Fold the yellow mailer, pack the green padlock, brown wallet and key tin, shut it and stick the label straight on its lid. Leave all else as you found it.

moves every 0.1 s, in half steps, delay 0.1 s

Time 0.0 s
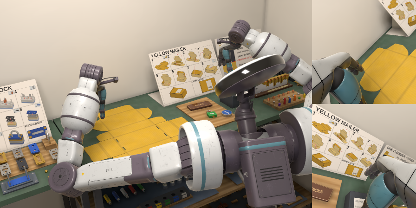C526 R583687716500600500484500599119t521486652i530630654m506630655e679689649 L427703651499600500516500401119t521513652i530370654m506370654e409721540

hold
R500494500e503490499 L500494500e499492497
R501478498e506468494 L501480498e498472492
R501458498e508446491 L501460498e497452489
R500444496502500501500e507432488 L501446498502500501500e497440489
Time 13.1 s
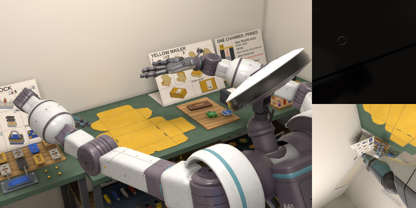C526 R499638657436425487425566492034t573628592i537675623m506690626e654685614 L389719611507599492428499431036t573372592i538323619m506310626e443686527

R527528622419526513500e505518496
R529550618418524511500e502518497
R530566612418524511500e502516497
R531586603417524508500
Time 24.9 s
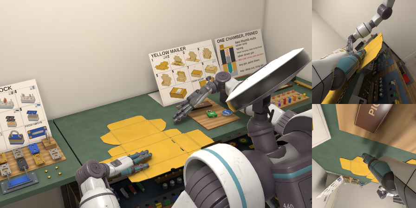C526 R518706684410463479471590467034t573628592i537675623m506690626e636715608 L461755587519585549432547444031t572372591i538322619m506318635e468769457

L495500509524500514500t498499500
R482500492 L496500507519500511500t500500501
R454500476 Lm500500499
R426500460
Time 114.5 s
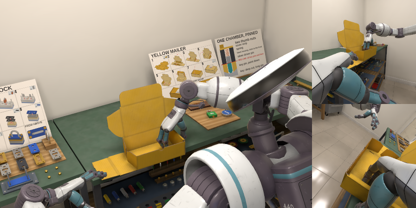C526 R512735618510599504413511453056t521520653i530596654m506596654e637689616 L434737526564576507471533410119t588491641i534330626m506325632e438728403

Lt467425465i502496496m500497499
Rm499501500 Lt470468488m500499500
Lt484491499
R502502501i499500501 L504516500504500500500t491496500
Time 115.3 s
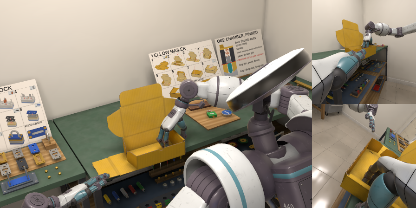C526 R512734618511599505412512453057t521520653i529597655m505597654e637688616 L437746527564576514472540413036t572372592i538323619m506310626e445736402

R489508487 L508580534513498494500
R498514496 L494552552507498495500
R499516502 L482522559
R501516503 L479494553
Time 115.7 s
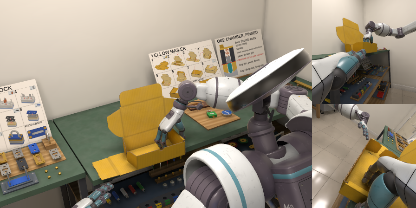C526 R510735615511599504410512457056t521520653i530596655m506597654e636688616 L439762533567570523475551417036t572372592i538323619m506310626e453748407

R502516501501500498500i499500500 L480456535499500506500
L485428522499502511500
Ri499501500 L492410518498506515500m500499499
R502514504 L503404523499508518500e452452516
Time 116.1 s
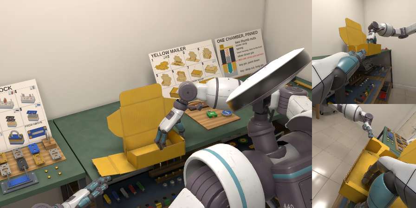C526 R510735615510599504410511457056t521520653i530595655m506597654e636689616 L435756541565572522473550417035t572372592i538323619m506310626e448746415

Ri500502500 L517398531501510519500m500498498e451450521
Rm499500500 L532402537501510519500m500500499
L549412544501510519500m501501500
Ri500502501 L563426547499508518500
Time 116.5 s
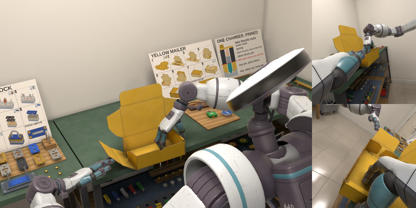C526 R510735615510599504410511457056t521520653i530595654m506597654e636689616 L438737546557580518462545419035t572372592i538323619m506311626e438737419

Ri500503501 L578440549497506514500m501498498
L582456547496504511500m501498497
L575472538496502507500m501498497
Rm501500500 L543488522498500503500
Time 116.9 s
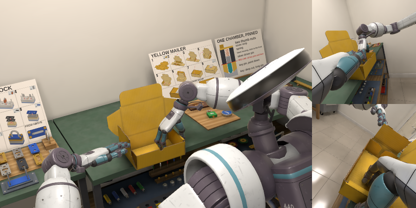C526 R510735615510599503410511457056t521520653i530596655m505597654e636689616 L452725555548587513454537420035t572372592i538323619m506311626e432731428

L485504494504500498500m501500500
L436516470508498491500
L415530459508498486500
L415534456502498488500
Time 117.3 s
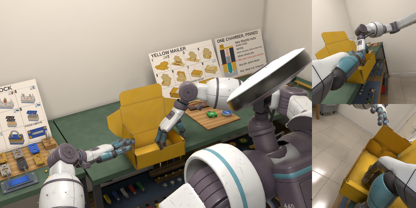C526 R510735615510599503410510457056t521520653i530596655m506597654e636689616 L452724554548586514454539420035t572372592i538323619m507310625e432732428

L414524453495500493500m500500501
Ri500504500 L409500450488504500500m500499500
L408474447480510507500
L417460455478510510500m499500500
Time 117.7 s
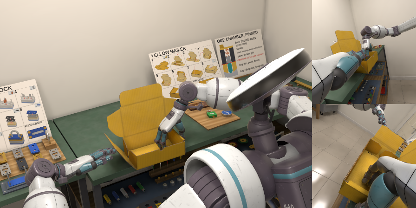C526 R510735615510599503410510457056t521520653i530596655m506597654e636689616 L435727545553584513457541420036t572372592i538323619m507310625e433731422

L450470474483508509500m500501501
hold
Rm499500501
hold
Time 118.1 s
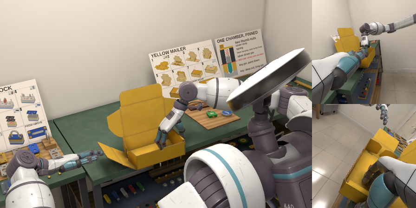C526 R510735615510599504410511457056t521520653i530596654m506597654e636689616 L424722538549587502451530418035t572372592i538323619m506310626e427721424

Ri499503501
Lt509505503i499504505m500502502
Lt526532520i497512514m499513512
Ri500504501 Lt522568543i494531527m499532522
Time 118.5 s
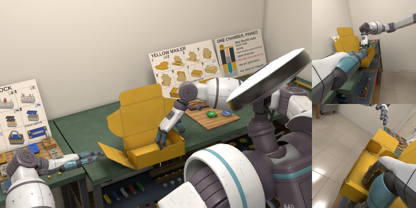C526 R510735615510599504410511457056t521520653i529596654m505596655e636689616 L424722538549587502450530418036t577375594i537325622m507312627e427721424

Lt487599555i493541528m499549524
Lt431610542m500540515
Lt429579520i498519509m500526507
Lt452540502m500511502
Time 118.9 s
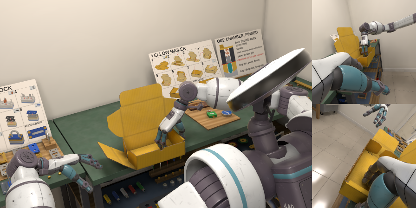C526 R510735615510599504410510457056t521520653i530596655m505596655e636689616 L424722538549587502450530418103t555488655i530366652m506362653e427721424

Lt483515496
Lt493501499i500505501m500503500
Rm501500500 L497504514506502497500t496494500i500507501m500506500
Ri500505501 L494506527514506496500t498490501i500509501m500508500
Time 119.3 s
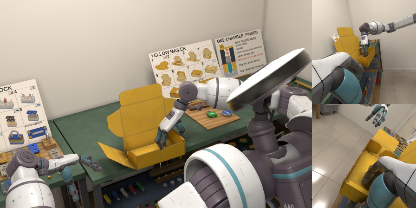C526 R510735615510599504410510457056t521520653i530596655m505596655e636689616 L424722538549587502450530418119t522512652i530373654m506370655e427721424

Ri500505500 L493508537519510495500t500488501i500509500m500510500
L493506540519510495500i500510500m500511500
L493506540520510493500t500495500i500510500m500511500
Rm499500500 L493508540520510493500t500503499i500510500m500511500
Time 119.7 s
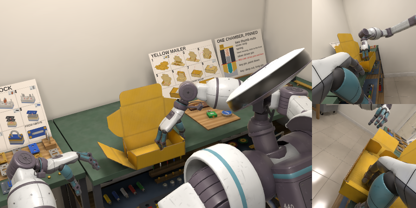C526 R510735615510599504410511457056t521520653i530596654m506596655e636689616 L423723545553584510447542426093t522498656i530386655m506383655e428727431

L493508540521510496500t499513498i500511500m500511500
L493508540521510496500t500512499i500511500m500511500
L493508540519510495500i500511500m500511500e506514550
L493508540519510495500i500511500m500511500
